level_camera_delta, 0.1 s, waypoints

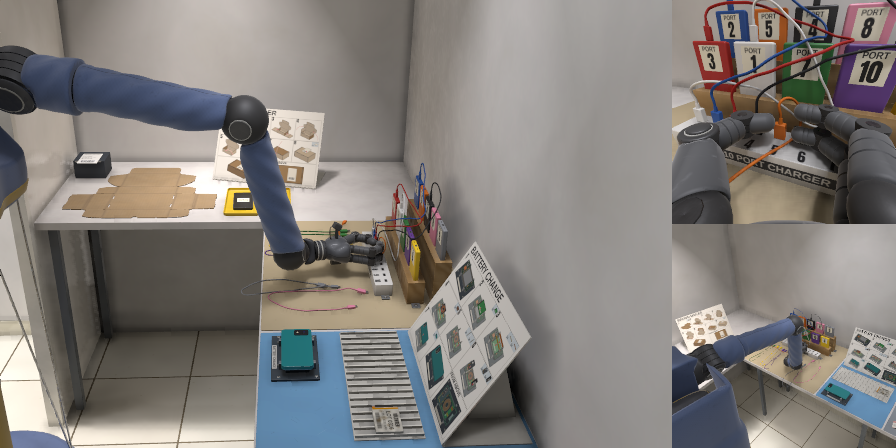R 156 945 1920, 94 6 34, 34 2 -94, 20, tips 0 -22 159, 15 21 160, -15 20 160. Base. Camera 1012, 1 42 91, 100 -3 0

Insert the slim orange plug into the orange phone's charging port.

R471494490500500500501t500499500i500501500m500500500 B500500500
